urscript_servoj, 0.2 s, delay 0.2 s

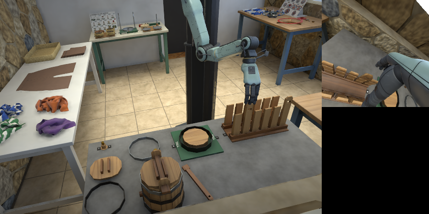R joints -69 19 100 -16 -98 30, 308 504 287, -14 -13 -98, 82 54 -19, 115, tips 19 -13 148, 27 125 149, 5 126 150, -16 126 145. Torso joints 830. Base. Camera 1407 756 935, -65 -52 -56, -58 81 -8
servoj([-1.2097, 0.3267, 1.7512, -0.2845, -1.7109, 0.5199])
rq_move(0)
set_thumb([0.019, -0.013, 0.148])
set_index([0.027, 0.125, 0.149])
set_middle([0.005, 0.126, 0.150])
set_ring([-0.016, 0.126, 0.145])
set_torso([0.830])
set_base([0.000, 0.000, 0.0000])

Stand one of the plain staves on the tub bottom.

servoj([-1.2923, 0.4632, 1.4000, -0.2083, -1.5348, 0.5126])
set_base([0.000, 0.000, -0.0001])
